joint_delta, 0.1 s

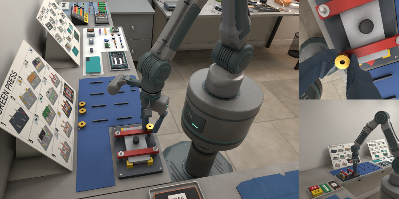R joints -9 20 126 -3 33 154, 452 60 59, 2 -3 -100, 61 -79 4, 25. Torso joints 106. Base. Camera 754 540 657, -41 -65 -64, -87 49 6

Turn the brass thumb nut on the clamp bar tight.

R500499499499502495510 B500500500
